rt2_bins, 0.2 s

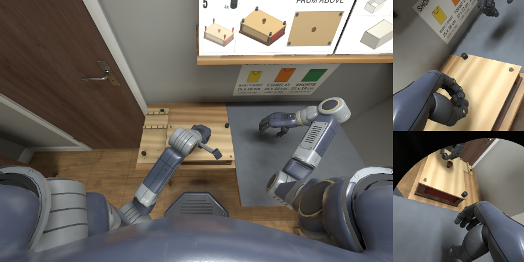R 416 -337 148, 0 0 -100, 38 92 0, 42, tips 15 18 124, 21 75 126, 4 76 126, -13 76 122, -27 78 110. L 370 -29 141, 0 0 -100, -88 47 0, 14, tips 16 -31 124, 24 -60 125, 6 -60 125, -10 -43 56, -22 -42 51. Base. Head 0 60. Camera 99 -1 724, 50 0 -87, 0 -100 0

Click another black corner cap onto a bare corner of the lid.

0 128 128 128 128 128 128 142 128 128 128 128 128 128 128 128 128 128 128 128 128 128 128 123 111 126 129 128 123 255 128 128 128 128 128 128 128 129 128 128 128 128 128 128 128 128 128 128 128 128
